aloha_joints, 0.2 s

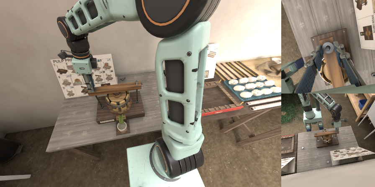R joints -6 19 36 97 -4 61 -48, 413 312 267, 0 16 -99, 100 0 0, 31. Torso joints 338. Base. Camera -5 121 668, 62 -12 -78, -19 -98 0
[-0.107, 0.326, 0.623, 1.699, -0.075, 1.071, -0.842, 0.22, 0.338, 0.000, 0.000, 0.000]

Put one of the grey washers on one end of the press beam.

[-0.109, 0.328, 0.622, 1.704, -0.078, 1.062, -0.840, 0.16, 0.338, 0.000, 0.000, 0.000]
